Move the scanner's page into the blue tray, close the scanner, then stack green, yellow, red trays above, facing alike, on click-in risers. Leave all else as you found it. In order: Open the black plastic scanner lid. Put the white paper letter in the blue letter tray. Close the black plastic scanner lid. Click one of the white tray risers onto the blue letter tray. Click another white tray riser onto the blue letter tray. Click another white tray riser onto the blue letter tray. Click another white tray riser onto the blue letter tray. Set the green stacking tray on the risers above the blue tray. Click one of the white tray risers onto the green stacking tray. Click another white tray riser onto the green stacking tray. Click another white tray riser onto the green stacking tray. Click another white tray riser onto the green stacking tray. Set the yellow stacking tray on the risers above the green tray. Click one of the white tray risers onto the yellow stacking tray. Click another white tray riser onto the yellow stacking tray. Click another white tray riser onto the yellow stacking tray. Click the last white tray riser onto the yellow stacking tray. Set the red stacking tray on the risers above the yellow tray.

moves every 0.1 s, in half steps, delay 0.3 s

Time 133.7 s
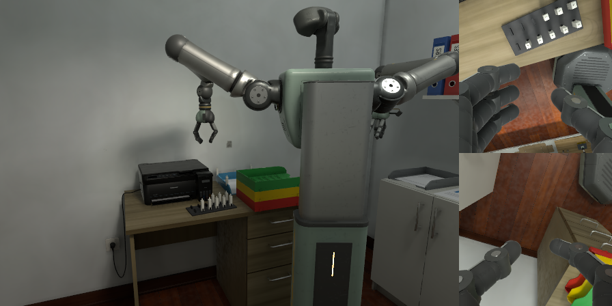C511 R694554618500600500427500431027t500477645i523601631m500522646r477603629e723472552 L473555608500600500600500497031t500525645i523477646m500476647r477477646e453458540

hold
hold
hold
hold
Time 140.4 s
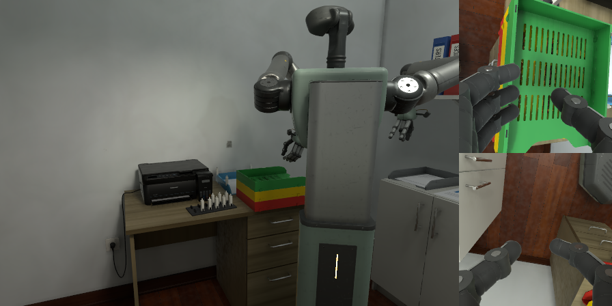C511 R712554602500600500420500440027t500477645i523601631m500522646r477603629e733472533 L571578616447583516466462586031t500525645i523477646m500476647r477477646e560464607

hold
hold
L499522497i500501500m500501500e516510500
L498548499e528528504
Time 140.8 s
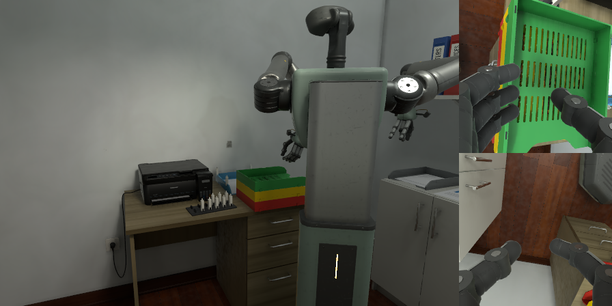C511 R712554602500600500420500440027t500477645i523601631m500522646r477603629e733472533 L571578616447583516466462586031t500525645i523477646m500476647r477477646e560464607

L497566498e528546512
L498570499
L497564498
L498550499
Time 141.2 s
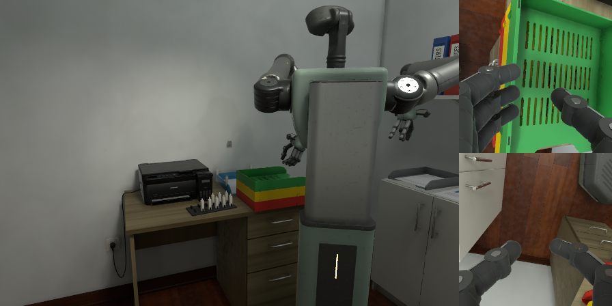C511 R713554602500600500420500440027t500477645i523601631m500522646r477603629e733472533 L571585616447583515466462586030t500525645i523477646m500477647r477477646e563466608

L497528498
L498510496
hold
hold
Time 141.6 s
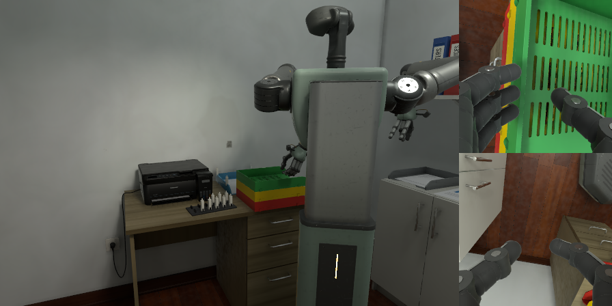C511 R712554602500600500420500440027t500477645i523601631m500522646r477603629e733472533 L571598616446583515466463586030t500525645i523477646m500477647r477477646e567477610

L489518496501498498500
L481540493500494500500
L482552494
L491552495e500552512
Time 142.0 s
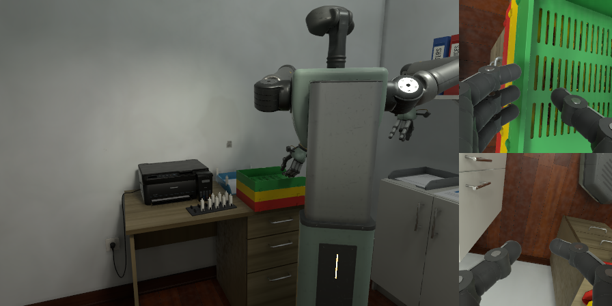C511 R713554602500600500420500440027t500477645i523601631m500522646r477603629e733472533 L571598616447583516466462586030t500525645i523477646m500477647r477477646e567478611

L496548495501500498500e496556511
L498542496e498548508
L498524499
hold
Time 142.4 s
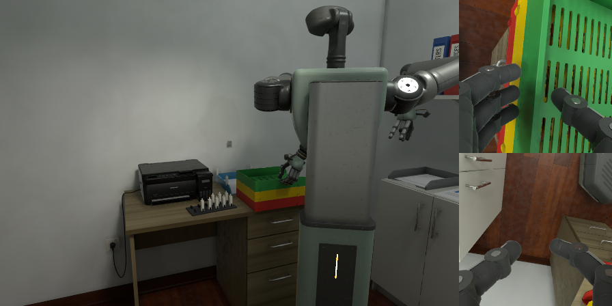C511 R712554602500600500420500440027t500477645i523601631m500522646r477603629e733472533 L568608615446583514464462585030t500525645i523478646m500477647r477477646e567487613

L498500499
hold
Lt500498500i500501500m500502500r500501500
Lt500495500i500505500m500505500r500504500
Lt500495500m500505500
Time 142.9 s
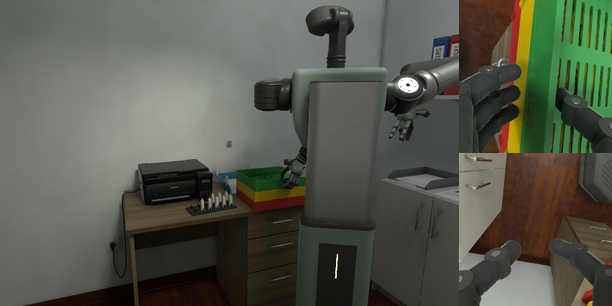C511 R713554602500600500420500440027t500477645i523601631m500522646r477603629e733472533 L568614615447583514464462585030t500525645i523478646m500477647r477477646e567494614

Lt500495500i500505500m500505500r500504500
Lt500495500i500505500m500505500r500504500
Lt500495500i500505500m500505500r500504500
Lt500495500i500505500m500505500r500504500
Lt500495500i500505500m500505500r500504500
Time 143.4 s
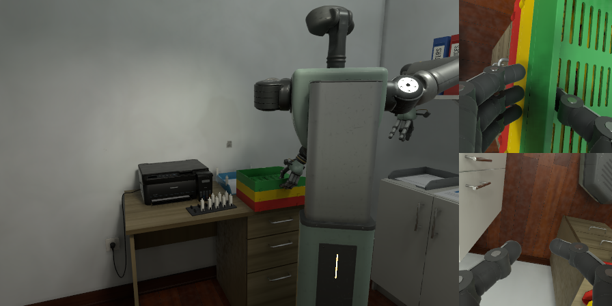C511 R713554602500600500420500440027t500477645i523601631m500522646r477603629e733472533 L568614615447583514464462585021t500520645i523482646m500482647r477480646e567494614

Lt500495500i500505500m500505500r500504500
Lt500495500i500505500m500506500r500499500
Lt500501500i500505500m500503500r500499500
Lt500501499i500505500m500500499
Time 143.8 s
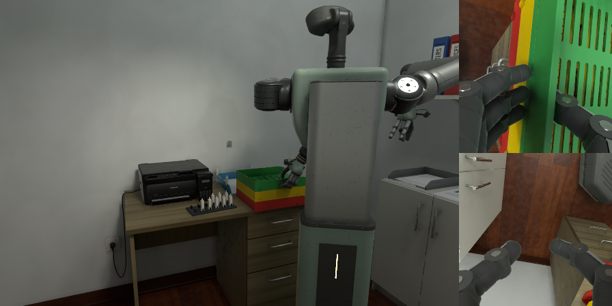C511 R713554602500600500420500440027t500477645i523601631m500522646r477603629e733472533 L568614615447583514464462585011t500515645i523487646m500487647r477484646e567494614

Lt500492497i500502499m500505498r500504499
Lt500478490i500508496m500512495r500511496
Lt500468481i500514492m500519492r500517493
Lt500466478i500516491m500521490r500519492
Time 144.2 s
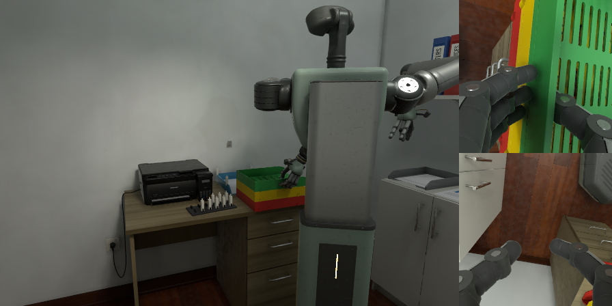C511 R713554602500600500420500440027t500477645i523601631m500522646r477603629e733472533 L568614615447583514464462585008t500514646i523492647m500490648r477484647e567494614

Lt500468479
Li500515492
L497494498
L493478500500502500500
L484462507502506501500
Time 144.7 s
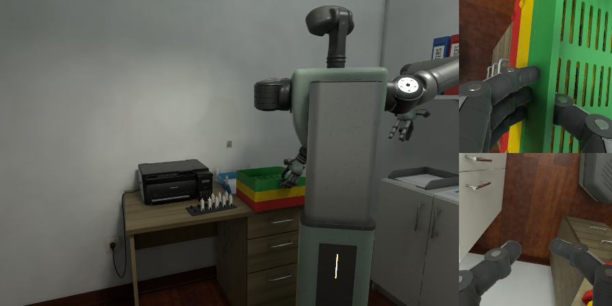C511 R712554602500600500420500440027t500477645i523601631m500522646r477603629e733472533 L568614615447584514464463586003t500511644i523495645m500490647r477486646e566494614

L463468520502518501500
L444480532502530501500
L433488540502536501500e438486515
L429490542502538501500e424494516
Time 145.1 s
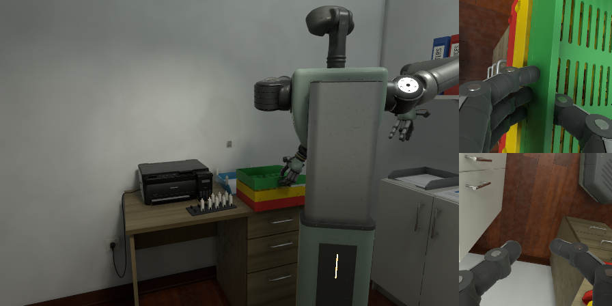C511 R713554602500600500420500440027t500477645i523601631m500522646r477603629e733472533 L567611615447584514465464586003t500511644i523495645m500491647r477486646e564490614

L429494539502536501500e413500514
L430496540502536501500e398506512
L429496542503538499500e379512506
L429498542503538499500e369516495
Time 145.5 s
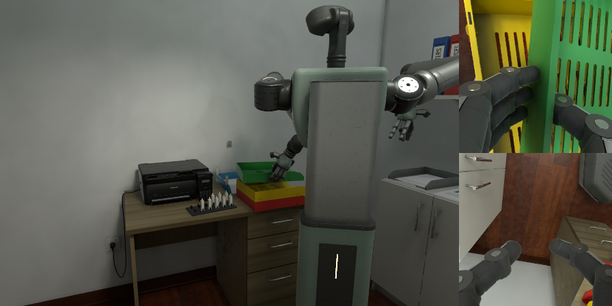C511 R712554602500600500420500440027t500477645i523601631m500522646r477603629e733472533 L554608624452584527488464592003t500511644i523495645m500491647r477486646e551486617

L433498544502538501500e358518482
L435498548502538501500e351520467
L437498553503536499500e351522450
L436496558503538499500e346526431
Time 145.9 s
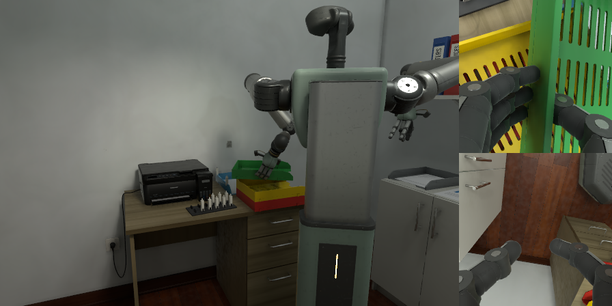C511 R713554602500600500420500440027t500477645i523601631m500522646r477603629e733472533 L541607633461584538511464593003t500511644i523495645m500491647r477486646e525488618

L442496561503538499500e358532418
L441496565503538499500i500514493m500521490r500518492e375536409
L441496570501540498500e392542407
L444496569501538498500e421542422
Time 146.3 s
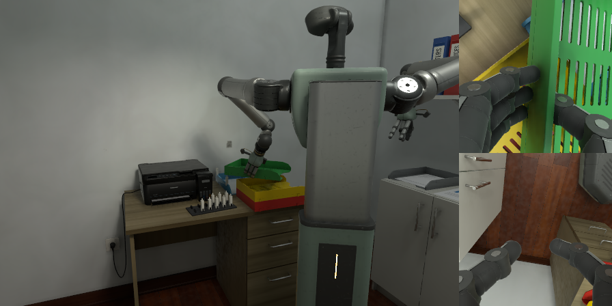C511 R712554602500600500420500440027t500477645i523601631m500522646r477603629e733472533 L527607645472584547536464586003t500511644i523495645m500491647r477486646e492492607

L445498570504538498500e443538435
Re497494505 L446494573504540498500e463534453
L445494575502540497500e481520473
L447496576502538497500
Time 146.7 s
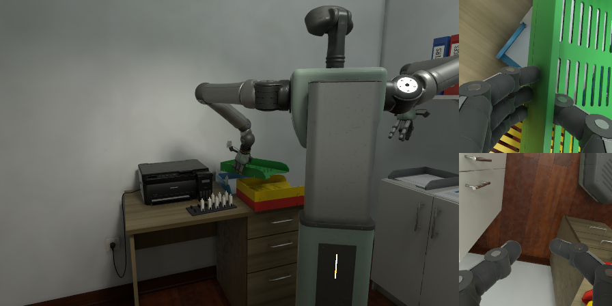C511 R712554602500600500420500440027t500477645i523601631m500522646r477603629e733472533 L512607661487584552561465571003t500511644i523495645m500491647r477486646e470501589

L455496578504532498500
L461500579503526499500
L471502573501518498500
L478502566501514498500
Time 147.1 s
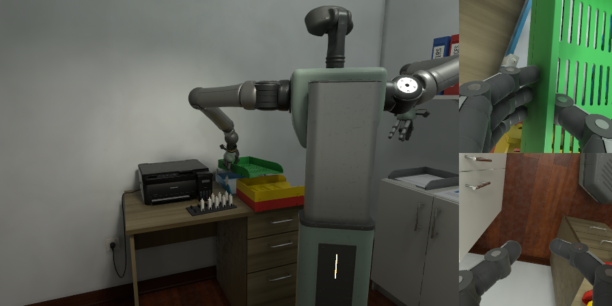C511 R712554602500600500420500440027t500477645i523601631m500522646r477603629e732471533 L501607675501584554577465554003t500511644i523495645m500491647r477486646e465505583

L481502556501510498500
L484500548503508499500
L489498526503506499500
hold
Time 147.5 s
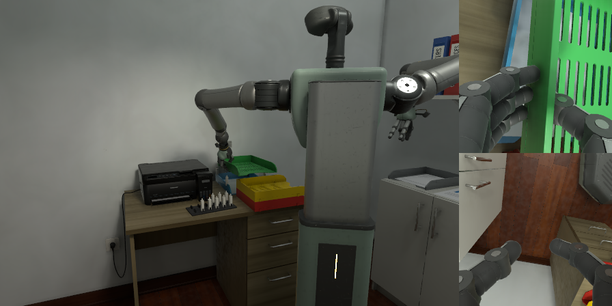C511 R712554603500600500420500440027t500477645i523601631m500522646r477603629e732471533 L492609693511584553585465539003t500511644i523495645m500491647r477487646e472507591

L501494498502500497500
hold
hold
hold
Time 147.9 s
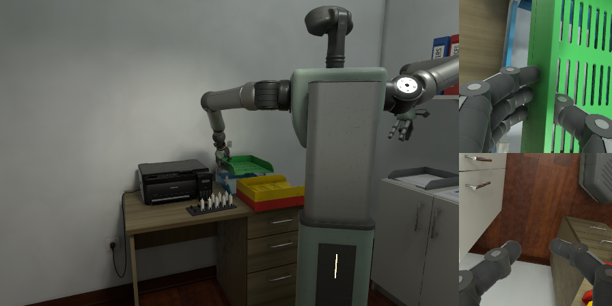C511 R712554603500600500420500440027t500477645i523601631m500522646r477603629e733471533 L490609700513584552587465535003t500511644i523495645m500491647r477487646e477509596

hold
L502496497
L504496498
hold
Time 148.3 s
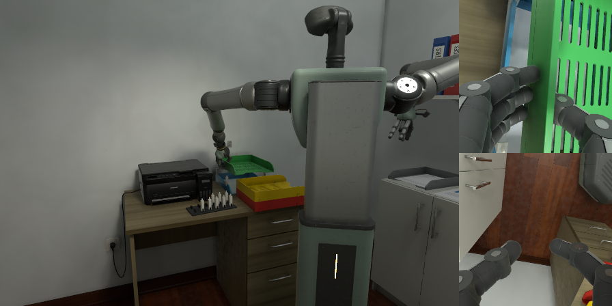C511 R712554602500600500420500440027t500477645i523601631m500522646r477603629e733471533 L490609700514584553587464535003t500511644i523495645m500491647r477487646e477509596

hold
L500496496
hold
L493500500502502497500
L479508509504504493500
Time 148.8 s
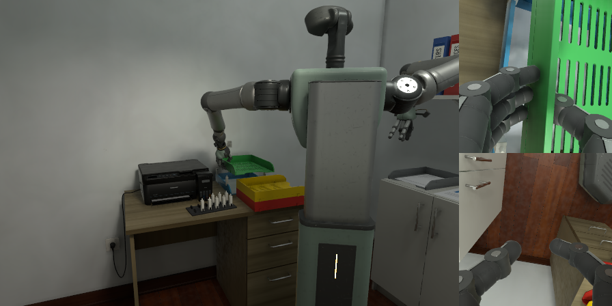C511 R712554602500600500420500440027t500477645i523601631m500522646r477603629e733471533 L490609701514584553587464535003t500511644i523495645m500491647r477487646e477509596

L472516512506504494500
L476520509505504496500
L486516504
L496506500502502497500i500513494m500522489
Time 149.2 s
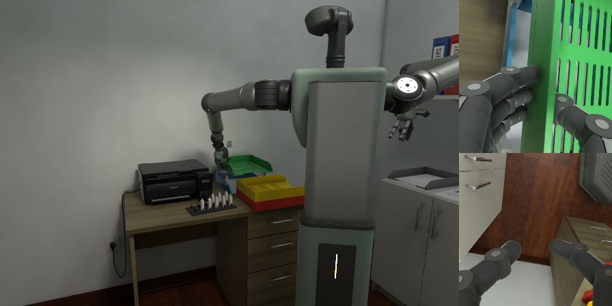C511 R712554602500600500420500440027t500477645i523601631m500522646r477603629e733471533 L488611702516583553587462533003t500511644i523495645m500491647r477487646e478511597

hold
hold
hold
hold
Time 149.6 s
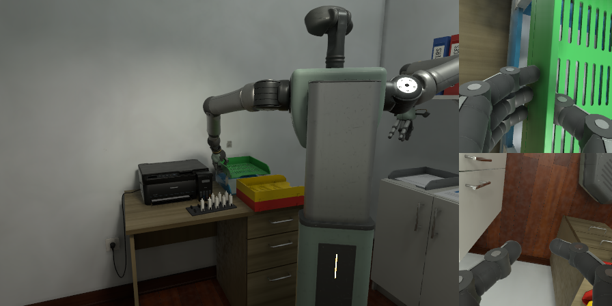C511 R712554602500600500420500440027t500477645i523601631m500522646r477603629e733471533 L485614703518582554587461530003t500511644i523495645m500491647r477487646e480515598

hold
L501500498
L501504498
L502506497
L502508497
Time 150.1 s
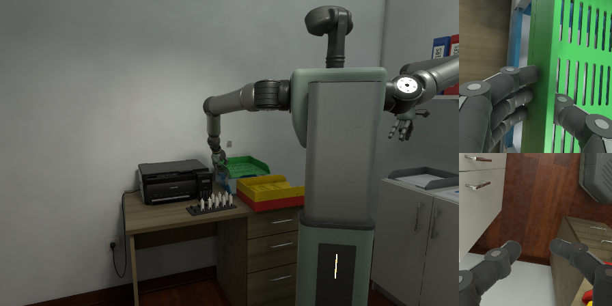C511 R712554602500600500420500440027t500477645i523601631m500522646r477603629e733471533 L485614703518582554587461530003t500511644i523495645m500491647r477487646e480515598

L501506498502500501500
L503506499500500504500
L504506498499500506500
L504510498497500505500
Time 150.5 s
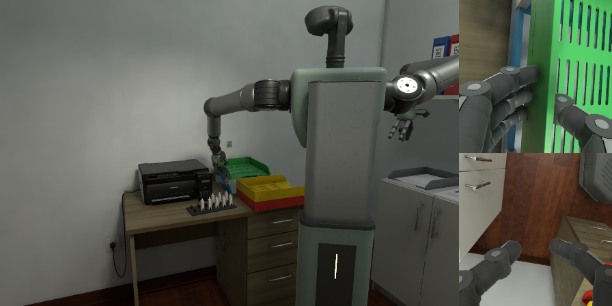C511 R712554602500600500420500440027t500477645i523601631m500522646r477603629e733471533 L485616703518582554587461530003t500511644i523495645m500491647r477487646e481516598

L501498498501500498500
hold
L499498497500500496500
hold
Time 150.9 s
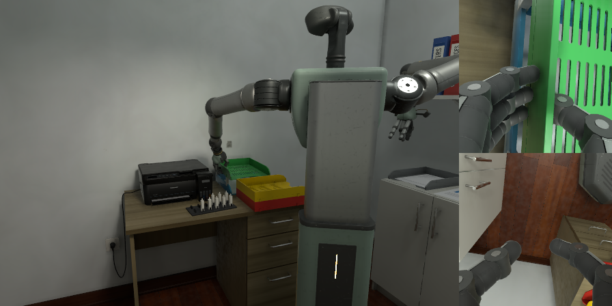C511 R712554602500600500420500440027t500477645i523601631m500522646r477603629e732471533 L485617704515583554588464531003t500511644i523495645m500491646r477487646e482516600

hold
hold
R497502498 Lt500470481i500513494m500521490
R476516502502496501500 L500500496500500500500t500484493i500506498m500510496r500508497
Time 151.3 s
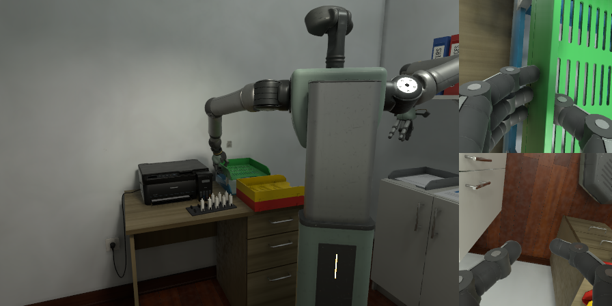C511 R712554602500600500420500440027t500477645i523601631m500522646r477603629e732471533 L485617704516583554588463531003t500511644i523495645m500491647r477487646e482516599

R450532506504490505500 Lt500501500i500500501m500501500r500500501
R432544509503486506500 Li500499500m500499500r500499500
R421552512505486507500 L499496497
R413556514505486507500 L499476497t500500499i500499499m500499499r500499499
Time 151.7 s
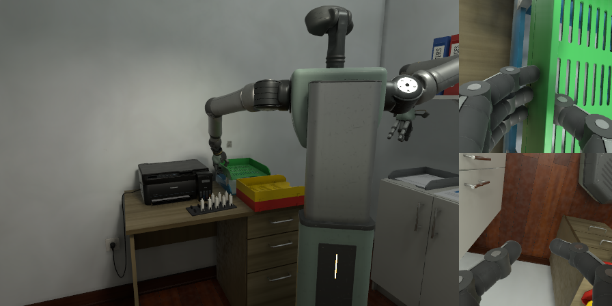C511 R710556603499600500421500439027t500477645i523601631m500522646r477603629e732471534 L485617704515583554588464531003t500511644i523495646m500491647r477487646e482516599

R414556513507484508500e492528549 L501450498t500500499i500498500m500498500r500498500
R414558513507484508500e495542553 L501430498t500504499i500494500m500494500r500494500
R417558512507484508500e494548554 L500424493498498499500t500509499i500487501m500490500r500490500
R417554512507484508500 L506424478496486495500t500510500i500486501m500490500r500490500
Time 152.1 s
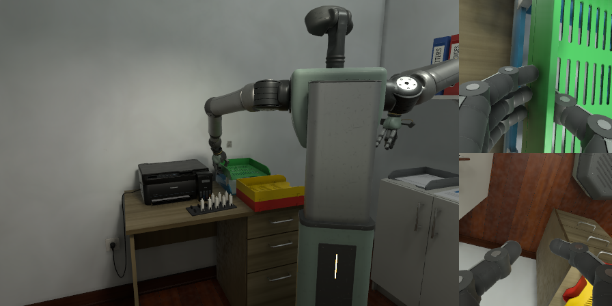C511 R694567606495600503427498432027t500477645i523601631m500522646r477603629e731473541 L485615703515583553588464531008t500514645i523493646m500489647r477485646e481515599

R419554513507486508500 L511424460492470493500r500494501
R429546510505488507500 L517434443487456490500t500504501m500497500r500499501
R445536507503490506500 L520444433486448488500
R470518504504494505500 L521454429485444487500r500503500
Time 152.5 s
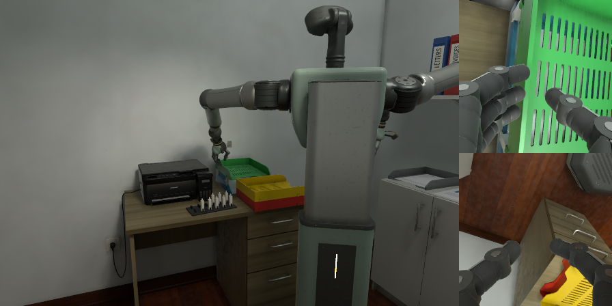C511 R677578609490599506435498424027t500477645i523601631m500522646r477603629e729482553 L485602703515583553587463533019t500519644i523485646m500482647r477478646e475505594

L522454427485442487500
L523452428483442485500
R504500498500500500500 L522454427483442485500
L521456429482442487500
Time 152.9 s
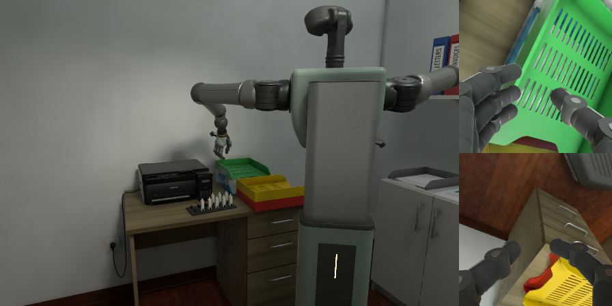C511 R663587611485599507442497419027t500477645i523601631m500522646r477603629e725485562 L489589690505587550568461562029t500524645i523478647m500478647r477475647e467499585

L520458430484442488500e505474503
R501498498 L521456429485442487500e505474503
L521456429483444485500e505476503
L521456429483442485500e510462506
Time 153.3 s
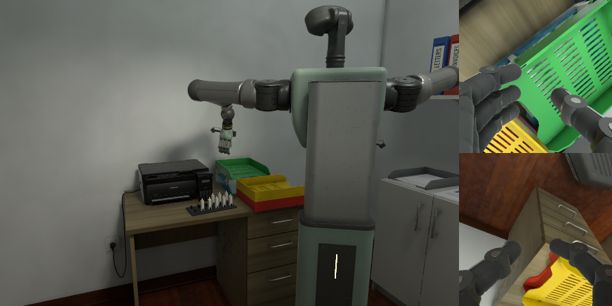C511 R663587611484598508442497419027t500477645i523601631m500522646r477603629e725485562 L493579673494593538526465590030t500525645i523478647m500478647r477477647e465496582

L521454429482440487500e509452501
L519454428482442487500e507452495
L519456428483442485500e506452490
L519456428483442485500e506446485
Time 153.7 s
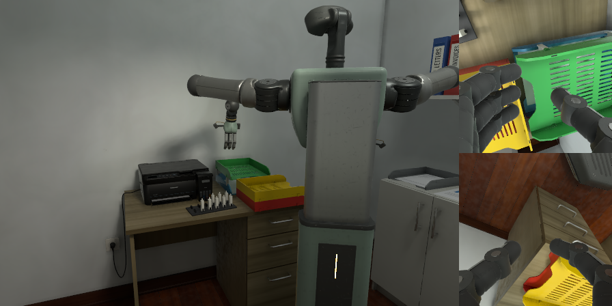C511 R663587611484598508442497419027t500477645i523601631m500522646r477603629e725485562 L497569658491597524482475595030t500525645i523478647m500478647r477477647e465489580

L518456429482444487500e505446480
L516460437484450488500e503454479
L512470451487462490500e500466479
L506484473494478494500e503480490
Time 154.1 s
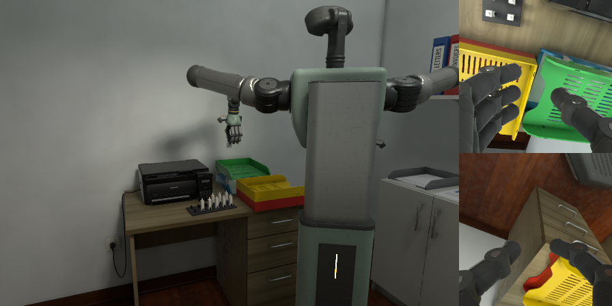C511 R663587611484598508442497419027t500477645i523601631m500522646r477603629e725485562 L501560643494599509443489581030t500525645i523478647m500478647r477477647e465480577

hold
L501498498
L501498498
hold
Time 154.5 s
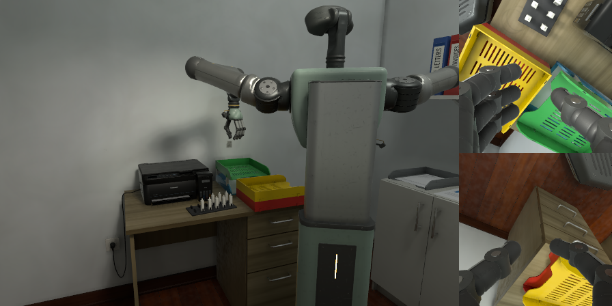C511 R663587611484598508442497419027t500477645i523601631m500522646r477603629e725486562 L504554633500600501422499563030t500525645i523478647m500478647r477477647e464473572

hold
L500498496
R501500498
hold
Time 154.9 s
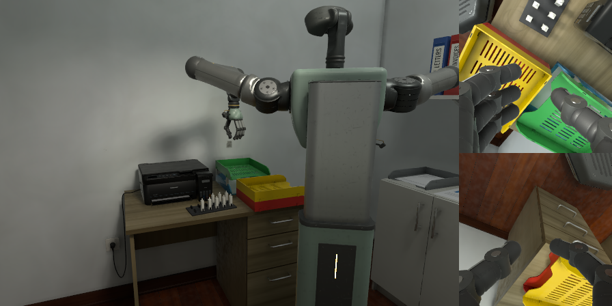C511 R663587611484598508442497419027t500477645i523601631m500522646r477603629e725486562 L504554632500600500421500562030t500525645i523478647m500478647r477477647e464473572

L499498497
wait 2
B501501504
B504506516
B507512532
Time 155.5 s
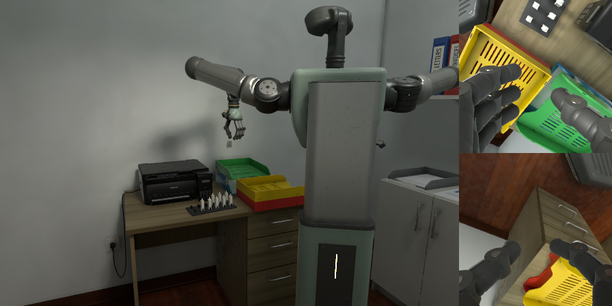C511 R663587611484598508442497419027t500477645i523601631m500522646r477603629e725486562 L504554632500600500422500562030t500525645i523478647m500478647r477477647e464473571

L495502501498500499500 B510518547
B513523558
B515526566
B514526566
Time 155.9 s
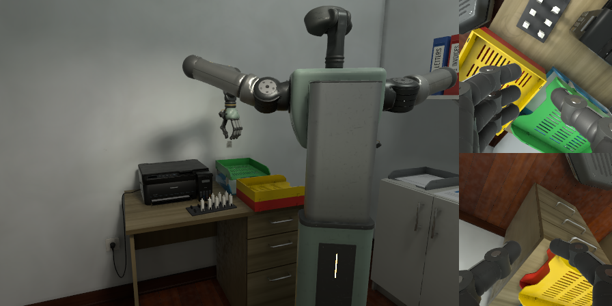C511 R657588616483598507446497416027t500477645i523601631m500522646r477603629e720486570 L497553629500600501419499558030t500525645i523478647m500478647r477477647e459473567

B513525565
B512522557
B510517546
B507511532
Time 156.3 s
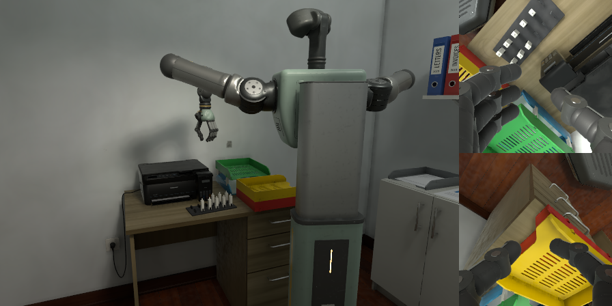C511 R623588634483598504463497407027t500477645i523601631m500522646r477603629e696486600 L464555617500600499409501542030t500525645i523478647m500478647r477477647e440473548

B503505515
B502503509
B506505519
R501498498 B512509536
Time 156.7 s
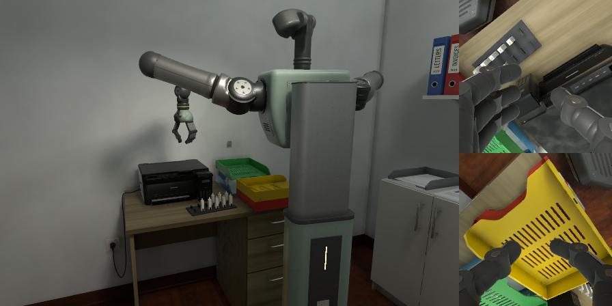C511 R597587642483599501476497403027t500477645i523601631m500522646r477603629e674486619 L442554602501600500404501528030t500525645i523478647m500478647r477477647e429473531

B518513551
B522517562
B523519567
B522519567
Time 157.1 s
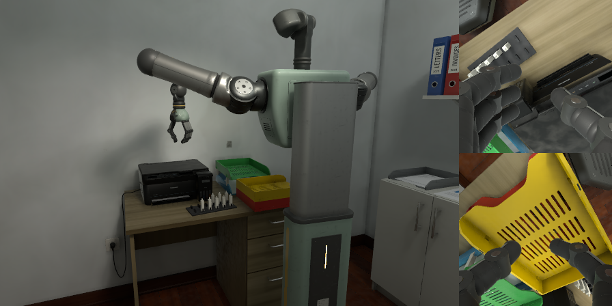C511 R589587645482598501482497402027t500477645i523601631m500522646r477603629e665486627 L437553596500600500403500522030t500525645i523478647m500478647r477477647e425473525

B521517564
B519515558
B514511545
B509508530
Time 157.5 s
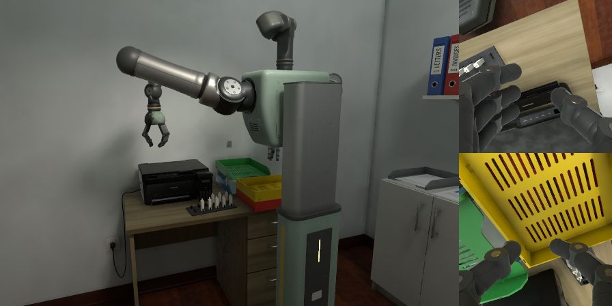C511 R552588654483598497502497400027t500477645i523601631m500522646r477603629e632486650 L412555576501600499400501503030t500525645i523478647m500478647r477477647e417473504

B504503513
hold
hold
hold
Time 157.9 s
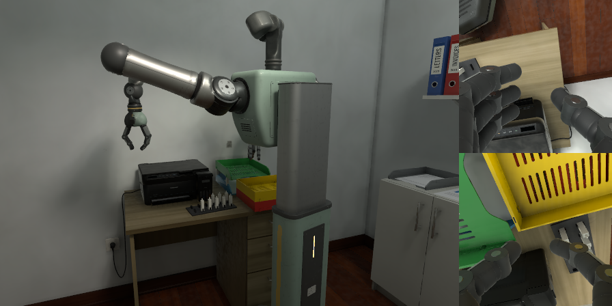C511 R527587654484599495516497401027t500477645i523601631m500522646r477603629e607486663 L399555557501600500401501489030t500525645i523478647m500478647r477477647e414473487

hold
hold
hold
hold
